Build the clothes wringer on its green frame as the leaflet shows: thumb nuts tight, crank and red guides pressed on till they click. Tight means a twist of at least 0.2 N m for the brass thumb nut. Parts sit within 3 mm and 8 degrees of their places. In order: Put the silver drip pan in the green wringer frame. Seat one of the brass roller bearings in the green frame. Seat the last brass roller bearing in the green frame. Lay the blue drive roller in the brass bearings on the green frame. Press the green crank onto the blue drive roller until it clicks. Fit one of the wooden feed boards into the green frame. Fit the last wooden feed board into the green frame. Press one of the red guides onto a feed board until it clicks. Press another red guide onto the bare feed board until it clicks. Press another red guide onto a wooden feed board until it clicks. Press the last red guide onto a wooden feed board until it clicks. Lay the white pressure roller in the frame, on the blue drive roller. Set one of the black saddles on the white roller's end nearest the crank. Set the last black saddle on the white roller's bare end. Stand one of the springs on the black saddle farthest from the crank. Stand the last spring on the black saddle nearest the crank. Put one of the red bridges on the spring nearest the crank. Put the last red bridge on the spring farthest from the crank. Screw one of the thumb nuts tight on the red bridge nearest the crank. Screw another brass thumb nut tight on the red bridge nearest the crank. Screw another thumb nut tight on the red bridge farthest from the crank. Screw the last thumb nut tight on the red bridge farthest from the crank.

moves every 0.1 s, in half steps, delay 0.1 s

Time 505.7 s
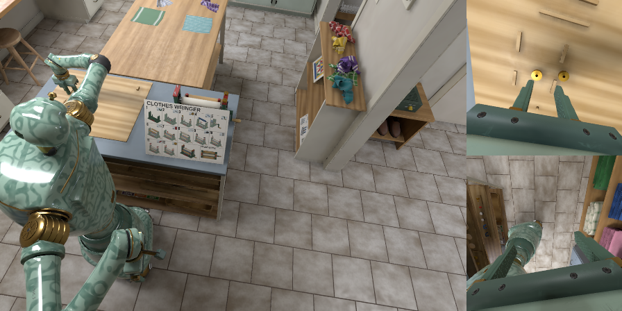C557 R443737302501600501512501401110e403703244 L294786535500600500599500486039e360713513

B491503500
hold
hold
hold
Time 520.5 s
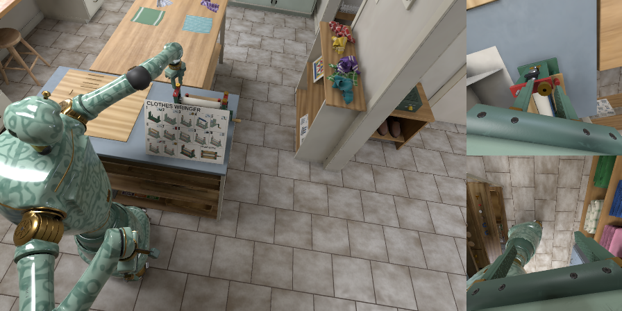C557 R441737302500600501512501401110e401703244 L449754529501600501541499591039e422685463

L499500498500394500500
L499500498500400500500e501500497
L500500500500436500500
hold
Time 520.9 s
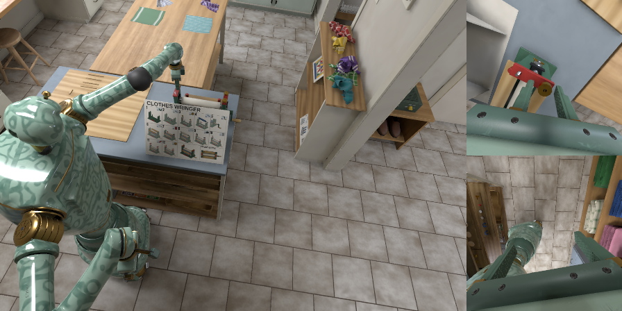C557 R441737302500600501512501401110e401703244 L449754529500600501479499598039e423686462

hold
hold
L500498500502524499460
L500498500502566499500
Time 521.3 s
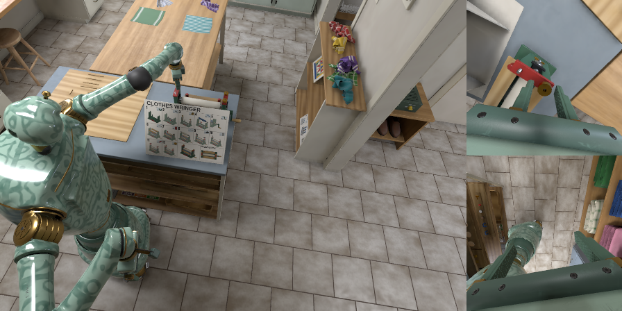C557 R441737302500600501512501401110e400703244 L449754529501600501481499598025e423686462

L500498500500596500500
L500498500501606502500
L500498500501608502500
L500498500501608502500
